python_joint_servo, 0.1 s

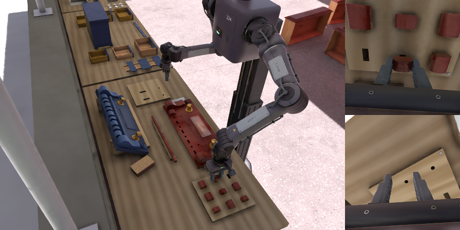R joints -21 1 8 112 63 -94 -44, 291 -339 104, -1 0 -100, 44 90 -1, 37. L joints 46 73 -92 89 -45 -11 12, 343 429 47, 0 0 -100, 100 0 0, 33. Torso joints 946. Base. Camera 827 1035 1137, -28 -68 -68, -93 38 1
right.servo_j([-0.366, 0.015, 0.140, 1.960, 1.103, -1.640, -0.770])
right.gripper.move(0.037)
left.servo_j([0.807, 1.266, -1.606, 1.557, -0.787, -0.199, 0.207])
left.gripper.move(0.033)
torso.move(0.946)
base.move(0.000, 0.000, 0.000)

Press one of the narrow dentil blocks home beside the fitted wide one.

right.servo_j([-0.366, 0.014, 0.142, 1.961, 1.103, -1.640, -0.772])
left.servo_j([0.851, 1.345, -1.564, 1.682, -0.880, -0.219, 0.252])
left.gripper.move(0.001)
